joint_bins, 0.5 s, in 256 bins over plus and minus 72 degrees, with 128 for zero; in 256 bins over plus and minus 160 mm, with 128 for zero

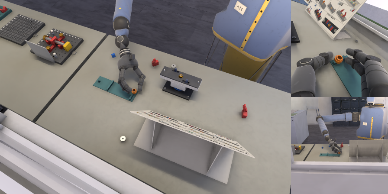R joints 89 63 -105 113 -10 12 147, 805 -142 892, 39 84 -37, 90 -28 33, 36, tips 0 -30 177, 15 28 178, -15 28 178. Torso joints 553. Base. Camera 1088 376 1746, -29 -44 -85, -77 63 -6

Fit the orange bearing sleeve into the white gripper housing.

127 128 128 127 129 128 127 60 128 128 128 128 128 128 128 128 128 128 128 128 128
